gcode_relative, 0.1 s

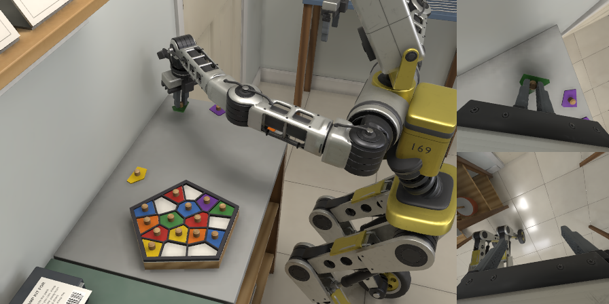R 320 -440 153, 0 0 -100, 0 -100 0, 110. L 632 46 61, 17 -10 -98, -50 -87 0, 15. Base. Camera -47 1096 901, 34 -69 -64, -90 -44 0

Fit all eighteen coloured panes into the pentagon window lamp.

T2 G91 G1 X-7.2 Y10.6 Z8.6 A0.0 B0.0 C2.6 S0.0
